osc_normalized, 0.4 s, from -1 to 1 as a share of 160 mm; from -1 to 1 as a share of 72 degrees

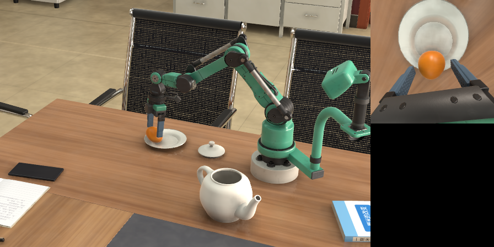R 267 -313 53, 9 0 -100, -3 100 0, 70. Camera 896 1375 951, -36 -82 -44, -92 40 1

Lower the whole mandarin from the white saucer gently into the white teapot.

[0.009, 0.001, -0.098, 0.000, 0.000, -0.004, -0.84]
